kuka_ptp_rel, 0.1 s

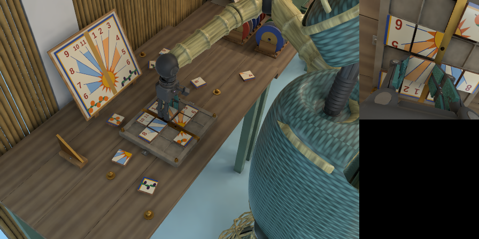R joints 98 30 74 115 -90 -76 -107, 625 4 52, 1 0 -100, -18 98 0, 56. Torso joints 651. Base. Camera -109 682 1095, 47 -48 -74, -71 -71 0

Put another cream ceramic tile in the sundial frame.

PTP_REL {A1 -0.09, A2 -0.03, A3 -0.19, A4 -0.03, A5 -0.17, A6 0.19, A7 0.03}
GRIP(53.0)
